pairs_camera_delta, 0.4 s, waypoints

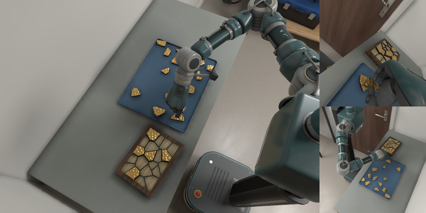R 80 11 928, 0 41 91, -33 86 -39, 7, tips 18 31 107, 18 62 108, 6 45 63, -10 41 57, -22 42 51. Base. Camera 1759, 0 -42 -91

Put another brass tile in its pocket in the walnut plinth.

position x=-25 y=+35 z=-16 rotation rx=+0.0 ry=+14.2 rz=+31.2 grip=-7 thumb thumb_x=+1 thumb_y=+8 thumb_z=-4 index index_x=+2 index_y=-8 index_z=-5 middle middle_x=+0 middle_y=+0 middle_z=+0 ring ring_x=+0 ring_y=+0 ring_z=+0 little little_x=+0 little_y=+0 little_z=-1 | base forward=+0 left=+0 turn_left=+0.0
